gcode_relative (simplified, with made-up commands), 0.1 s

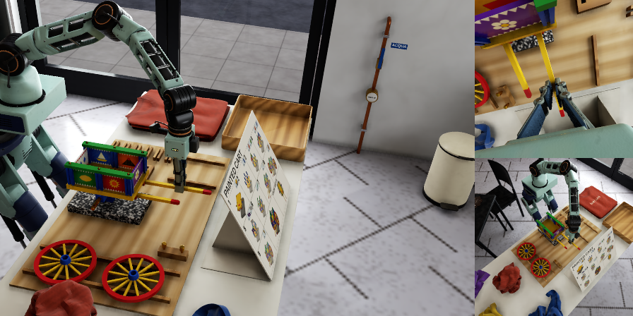R 624 -210 110, 1 0 -100, 1 100 0, 8. Base. Camera 954 -1403 1070, -12 81 -57, 98 19 7

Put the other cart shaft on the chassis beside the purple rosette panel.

G91 G1 X0.0 Y0.0 Z0.0 A0.0 B0.0 C0.0 S0.0
